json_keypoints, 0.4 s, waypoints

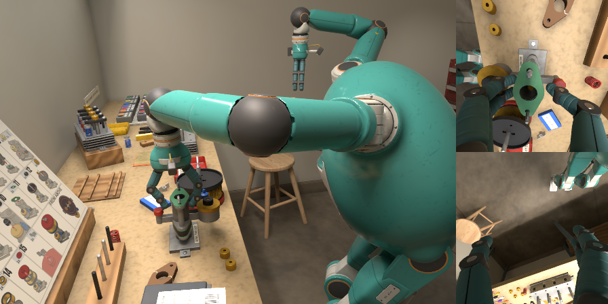R 248 -401 1081, 0 0 -100, 0 100 0, 126, tips 0 -75 146, 12 74 147, -12 74 147. L 464 328 955, -2 -3 -100, 92 40 -3, 47, tips 0 32 144, 12 -32 146, -12 -32 147. Base. Camera 125 1020 1374, 27 -89 -37, -96 -26 -6
{"right": {"points": [247.7, -400.7, 1201.2, 247.5, -474.1, 1081.4, 247.7, -328.0, 1081.0], "thumb": [0.0, -74.9, 145.6], "index": [11.5, 73.6, 146.7], "middle": [-11.5, 73.6, 146.7]}, "left": {"points": [467.1, 330.6, 1075.3, 494.8, 341.0, 954.3, 433.9, 314.3, 956.4], "thumb": [0.0, 31.6, 144.5], "index": [11.5, -31.7, 146.3], "middle": [-11.5, -32.4, 146.6]}, "base": [0.0, 0.0, 0.000]}

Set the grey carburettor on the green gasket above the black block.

{"right": {"points": [248.1, -400.8, 1201.6, 248.1, -473.8, 1081.6, 248.1, -327.7, 1081.6]}, "left": {"points": [467.8, 331.1, 1080.3, 498.0, 342.4, 958.9, 430.4, 312.7, 961.9], "thumb": [0.0, 35.8, 145.3], "index": [11.5, -34.7, 146.3], "middle": [-11.5, -35.1, 146.5]}, "base": [0.1, 0.1, 0.000]}
